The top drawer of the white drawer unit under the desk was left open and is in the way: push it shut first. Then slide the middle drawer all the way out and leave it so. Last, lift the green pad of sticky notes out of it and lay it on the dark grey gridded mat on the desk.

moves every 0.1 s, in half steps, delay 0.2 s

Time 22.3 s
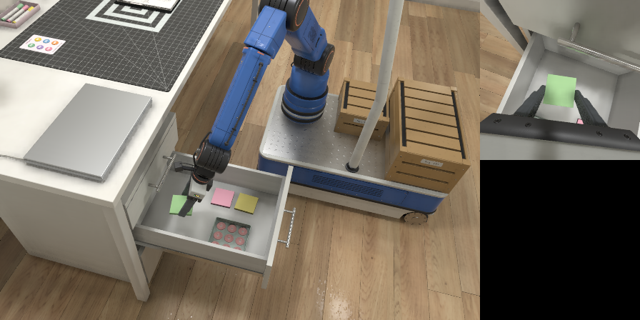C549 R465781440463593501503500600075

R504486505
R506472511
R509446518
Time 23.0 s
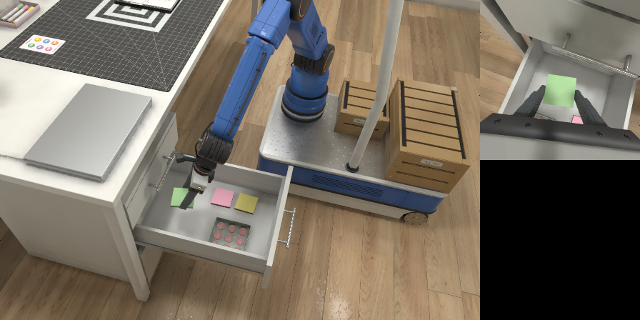C549 R467772444463593501502500600075

R519388544
R519390544
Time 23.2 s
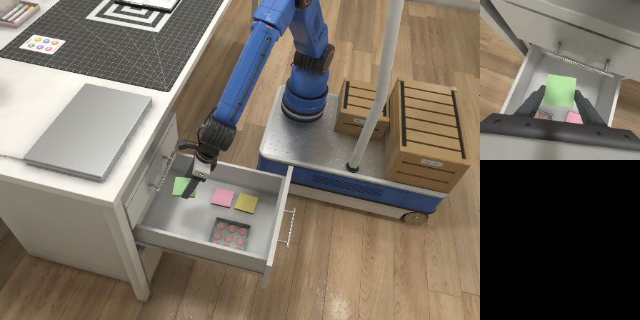C549 R468761448463593500502501600075

R519388544
R519388544
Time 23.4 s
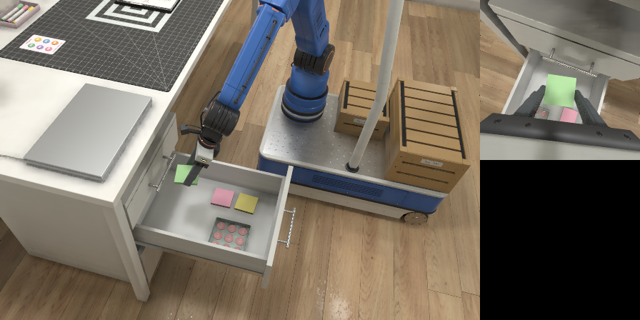C549 R470750452463593500502501600075

R519388544
R519390544
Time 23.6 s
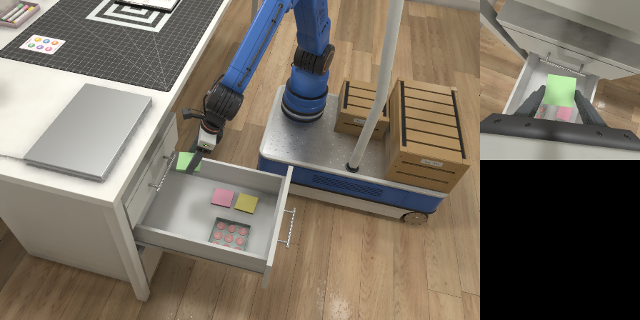C549 R472738457463593500502501600075

R519388544
R519390544
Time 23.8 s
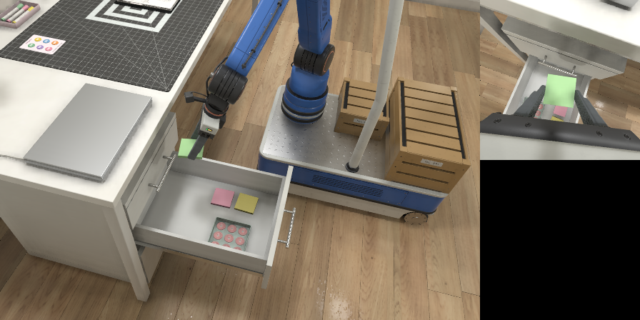C549 R474727461463593500502501600075

R517390548
R509394554
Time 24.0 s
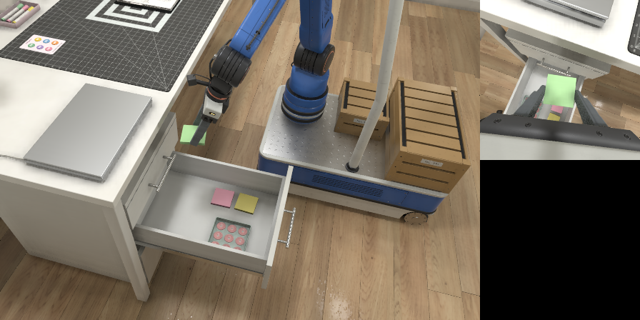C549 R476715466463593500502501600075

R498398562
R482410570
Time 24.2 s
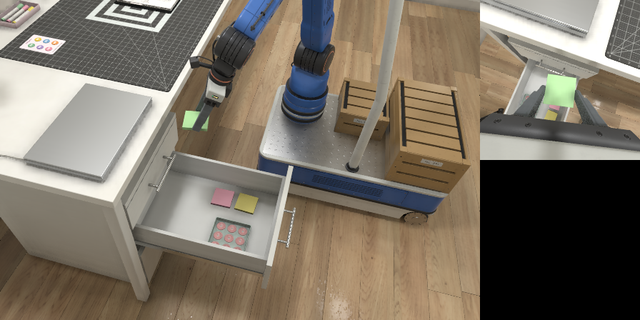C549 R477704471463593500502501600075

R466424580
R450444585
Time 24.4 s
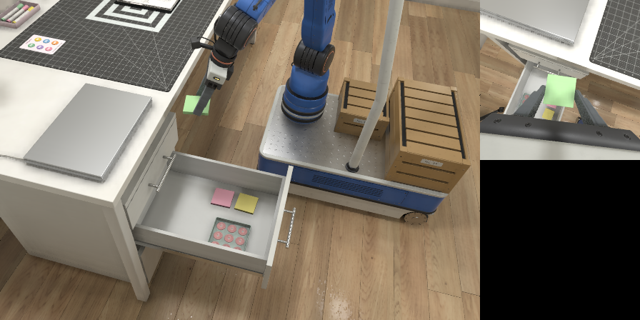C549 R477694477463593500502501600075

R438462589
R427482588
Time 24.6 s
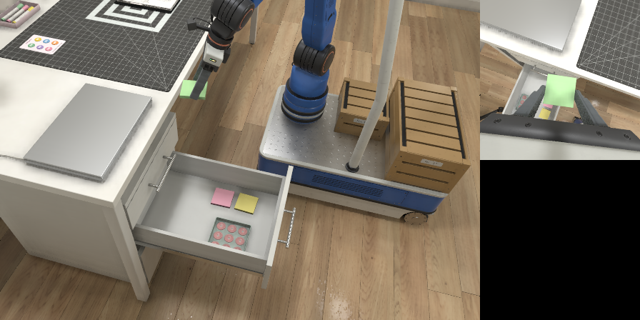C549 R474686485464593500502501600075

R423496586
R420504583
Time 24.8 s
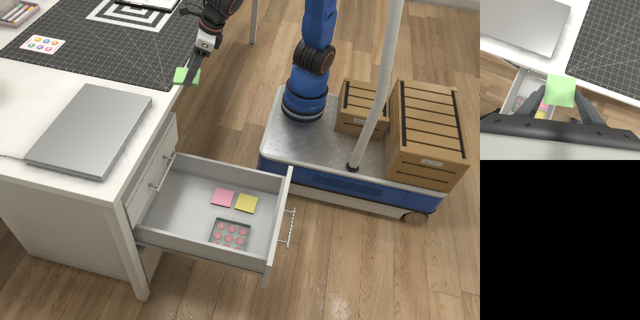C549 R467682494464593500502501600075

R419506582
R419510582
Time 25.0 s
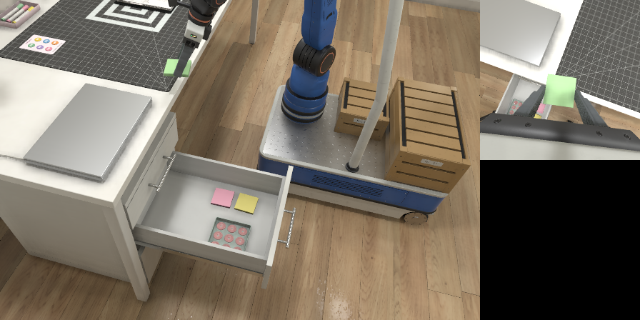C549 R459682503464593500502501600075

R421512580
R430520570
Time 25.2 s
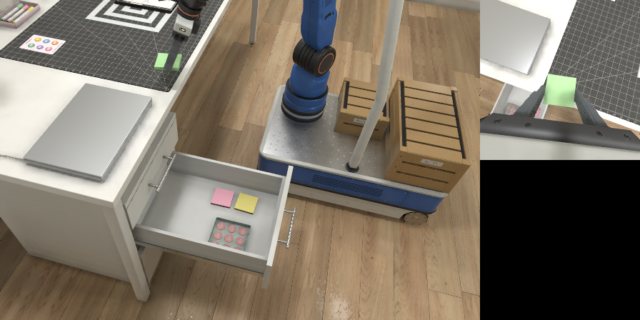C549 R450683512464593500502501600075

R445530553
R468544530
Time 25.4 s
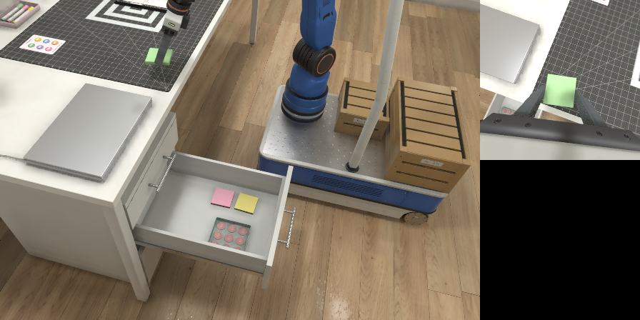C549 R440685523464593500502501600075

R487550513
R498544504
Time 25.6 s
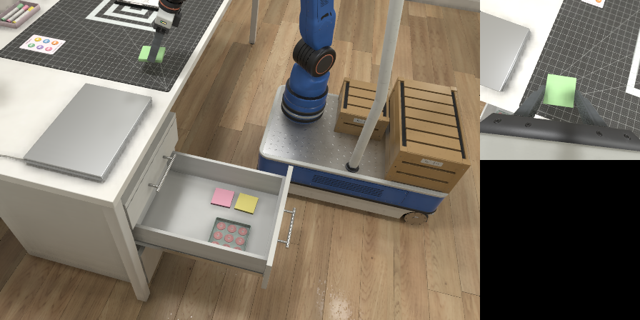C549 R435688527464593500502501600075

R501534502
R503524500
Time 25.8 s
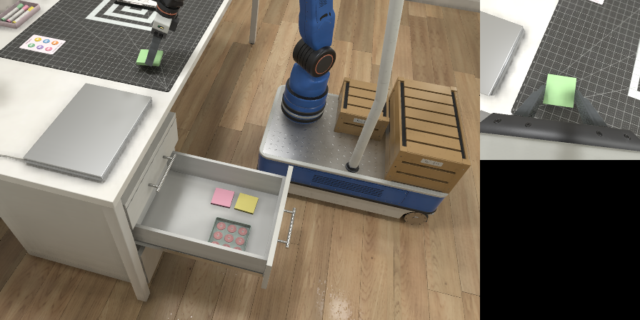C549 R433693528463593501503500600075

R503518500
hold
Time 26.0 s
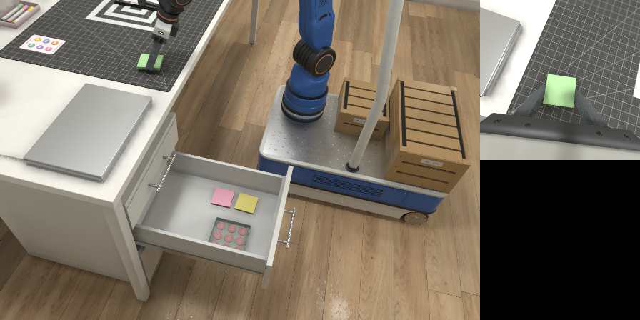C549 R433698528463593501503500600075

hold
R503506500500500500525
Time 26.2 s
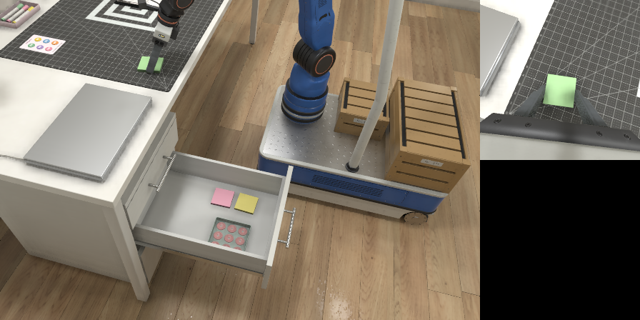C549 R433699528463593501503500600075

hold
hold
hold
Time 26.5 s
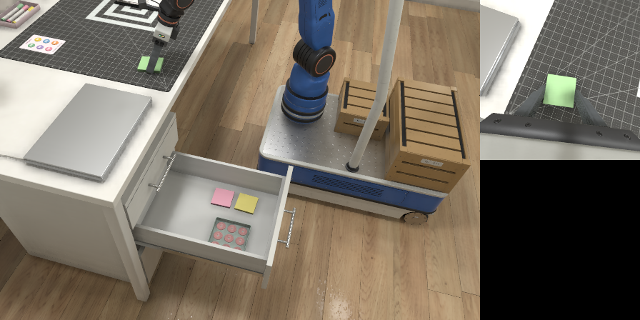C549 R433699528463593501503500600075

hold
R500502500500500500500
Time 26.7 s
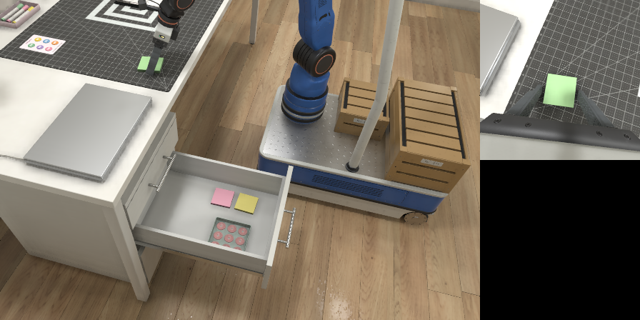C549 R434700528463593501503500600100

R500500500
R501490502
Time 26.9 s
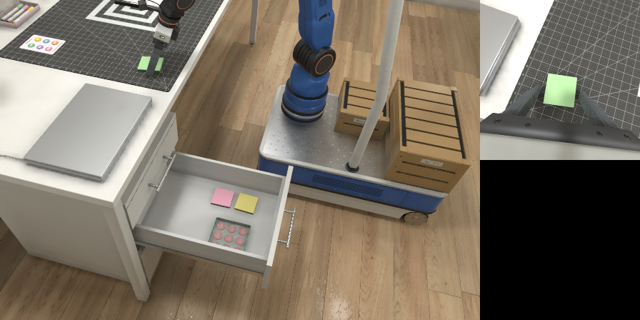C549 R434700528463593501503500600099

R504476502
R513448500
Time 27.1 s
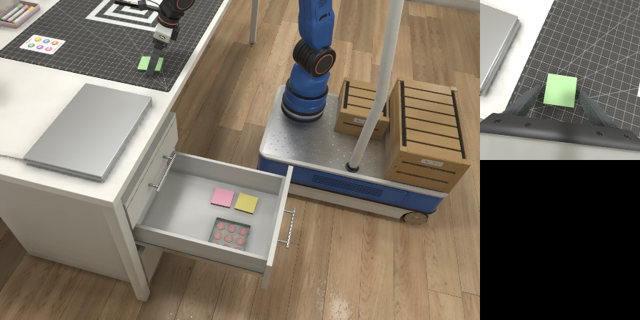C549 R434700528463593501503500600100

R524426499
R536406500
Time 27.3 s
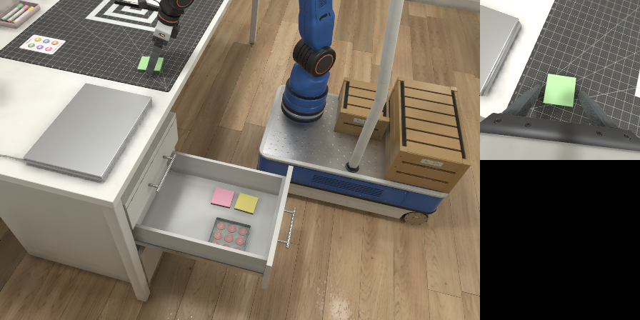C549 R434697528463593501503500600100

R546400500
R544404498
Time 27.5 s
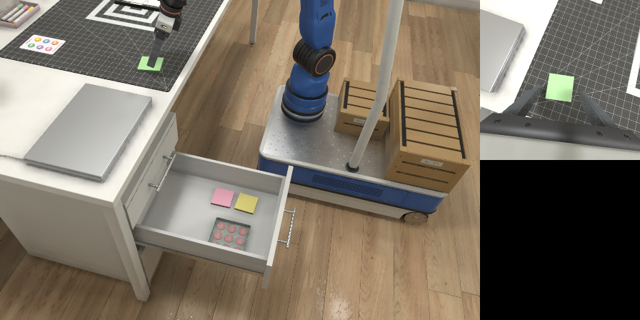C549 R438686528463593501503500600100

R537420499
R526444500
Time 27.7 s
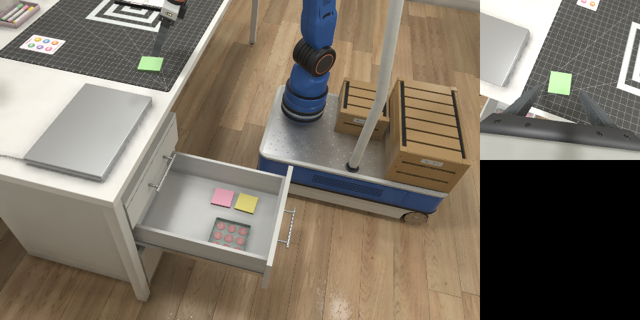C549 R442678528463593501502500600100

R517464499
R509482498
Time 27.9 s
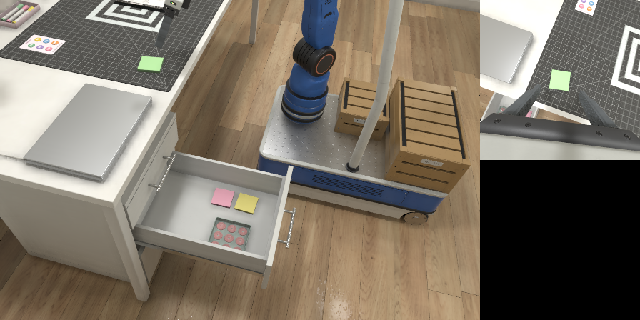C549 R445671528463593501503500600100

hold
R503496500
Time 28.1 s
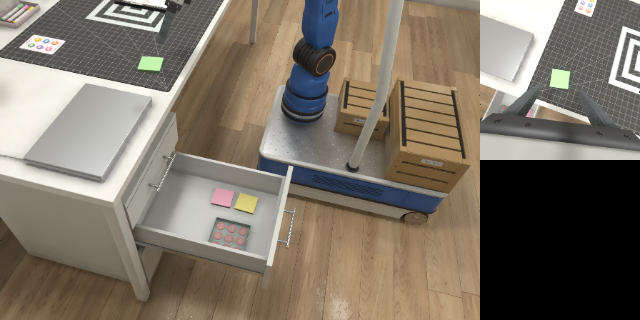C549 R446668528463593501503500600100

hold
hold
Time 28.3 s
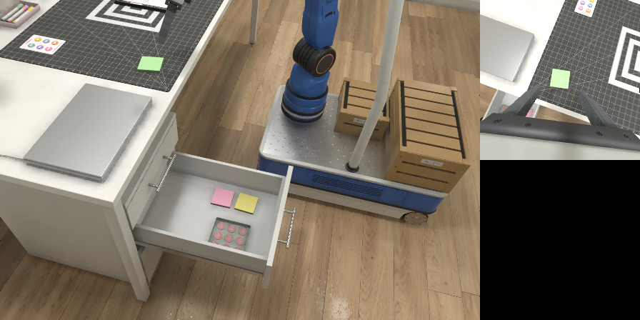C549 R446668528463593501503500600100

hold
hold
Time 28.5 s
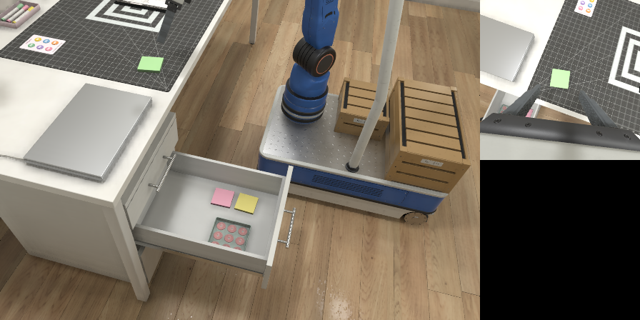C549 R446668528463593501503500600100

hold
hold
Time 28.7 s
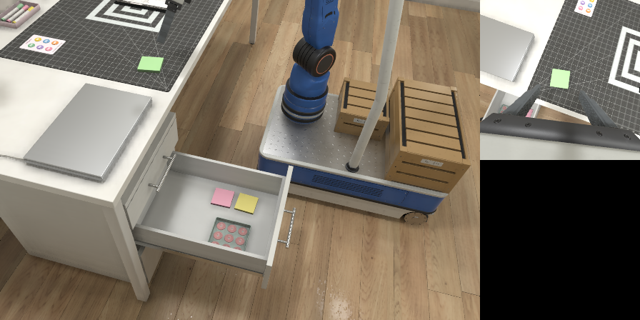C549 R446668528463593501503500600100

hold
hold
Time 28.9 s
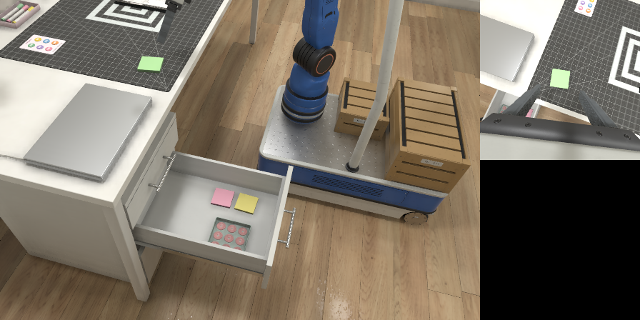C549 R446668528463593501503500600100

done
